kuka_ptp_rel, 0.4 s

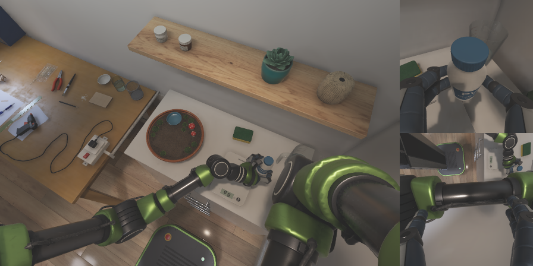R joints 2 79 130 1 110 -1, 254 -229 700, 0 0 -100, 100 0 0, 126, tips 0 -75 146, 12 74 147, -12 74 147. L joints -31 20 74 55 -52 50, 641 -193 155, 71 -43 -56, -51 -86 1, 45, tips 0 31 145, 12 -31 147, -12 -32 147. Torso joints 717. Camera 323 -111 981, 36 25 -90, 47 -88 -5

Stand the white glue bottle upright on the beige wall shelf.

L: PTP_REL {A1 3.81, A2 0.44, A3 14.93, A4 -3.79, A5 -14.34, A6 10.64}
L: GRIP(30.2)
